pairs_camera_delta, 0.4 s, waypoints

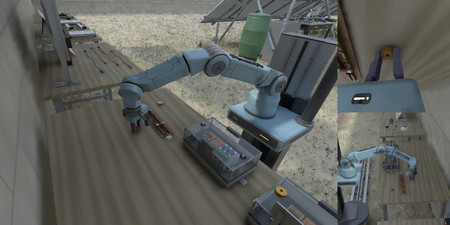R -148 71 782, -5 83 56, -48 47 -74, 25. Base. Camera 524, 5 -83 -56

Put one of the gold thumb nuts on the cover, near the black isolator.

position x=+127 y=-35 z=-54 rotation rx=+0.7 ry=-10.5 rz=-7.1 grip=-8 | base forward=+0 left=+0 turn_left=+0.0
